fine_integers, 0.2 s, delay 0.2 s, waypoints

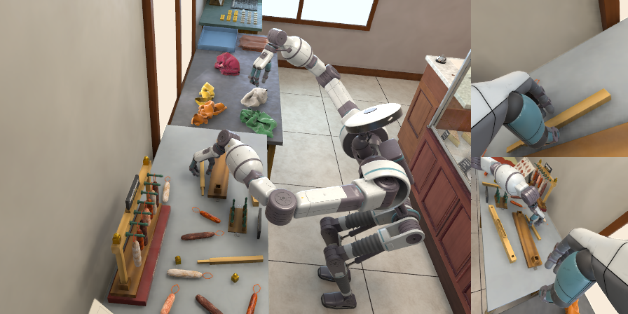R 657 -454 345, 0 0 -100, 70 72 0, 37, tips 22 29 153, 30 87 155, 6 86 154. L 910 0 43, 0 -1 -100, -99 -15 0, 31, tips 21 -32 154, 30 -84 155, 6 -84 154. Base. Camera 758 1468 1332, 0 -78 -62, -100 -6 8
65704,-45424,34465,-11789,-29104,4,3683,2156,2929,15336,3038,8686,15509,563,8617,15423,90972,44,4312,23763,-20493,122,3121,2139,-3227,15372,2967,-8374,15469,584,-8402,15431,0,0,0

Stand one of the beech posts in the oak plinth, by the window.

65703,-45422,34462,-11859,-29100,69,3684,2091,2854,15338,3034,8692,15507,567,8623,15419,90987,33,2683,23701,-20612,-11,3220,2157,-3192,15395,2964,-8388,15492,603,-8399,15454,-17,44,4
